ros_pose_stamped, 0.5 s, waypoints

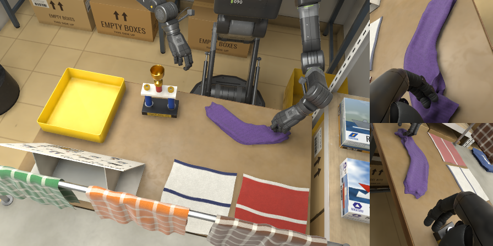R 335 -238 133, 6 4 -100, 79 61 7, 31, tips 15 24 124, 24 70 125, 6 70 125, -10 40 66, -22 39 60. L 532 201 38, -5 17 -98, -29 94 18, 34, tips 15 -23 124, 24 -72 125, 6 -71 125, -10 -41 63, -22 -40 57. Base. Camera 1293 -112 1173, -53 -7 -84, -14 99 1
right_pose: {position: {x: 0.3348, y: -0.2381, z: 0.1327}, orientation: {x: 0.442, y: 0.896, z: 0.031, w: 0.016}}
right_gripper: {position: 0.0308}
right_thumb: {thumb_x: 0.0149, thumb_y: 0.0242, thumb_z: 0.1242}
right_index: {index_x: 0.0237, index_y: 0.0702, index_z: 0.1252}
right_middle: {middle_x: 0.0062, middle_y: 0.0697, middle_z: 0.1253}
right_ring: {ring_x: -0.0096, ring_y: 0.0403, ring_z: 0.0662}
right_little: {little_x: -0.0215, little_y: 0.0391, little_z: 0.0597}
left_pose: {position: {x: 0.5320, y: 0.2008, z: 0.0380}, orientation: {x: 0.149, y: -0.985, z: -0.089, w: 0.011}}
left_gripper: {position: 0.0335}
left_thumb: {thumb_x: 0.0149, thumb_y: -0.0229, thumb_z: 0.1241}
left_index: {index_x: 0.0236, index_y: -0.0723, index_z: 0.1249}
left_middle: {middle_x: 0.0063, middle_y: -0.0707, middle_z: 0.1250}
left_ring: {ring_x: -0.0103, ring_y: -0.0405, ring_z: 0.0634}
left_little: {little_x: -0.0218, little_y: -0.0399, little_z: 0.0570}
base: {forward: 0.0000, left: 0.0000, turn_left: 0.000}

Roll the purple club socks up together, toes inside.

right_pose: {position: {x: 0.3356, y: -0.2371, z: 0.1322}, orientation: {x: 0.442, y: 0.896, z: 0.031, w: 0.016}}
right_thumb: {thumb_x: 0.0151, thumb_y: 0.0239, thumb_z: 0.1243}
right_index: {index_x: 0.0237, index_y: 0.0704, index_z: 0.1252}
right_middle: {middle_x: 0.0061, middle_y: 0.0693, middle_z: 0.1253}
right_ring: {ring_x: -0.0097, ring_y: 0.0397, ring_z: 0.0658}
right_little: {little_x: -0.0210, little_y: 0.0391, little_z: 0.0604}
left_pose: {position: {x: 0.5312, y: 0.2034, z: 0.0444}, orientation: {x: 0.149, y: -0.985, z: -0.089, w: 0.012}}
left_gripper: {position: 0.0316}
left_thumb: {thumb_x: 0.0149, thumb_y: -0.0226, thumb_z: 0.1239}
left_index: {index_x: 0.0233, index_y: -0.0702, index_z: 0.1256}
left_middle: {middle_x: 0.0064, middle_y: -0.0705, middle_z: 0.1245}
left_ring: {ring_x: -0.0103, ring_y: -0.0405, ring_z: 0.0654}
left_little: {little_x: -0.0208, little_y: -0.0389, little_z: 0.0597}
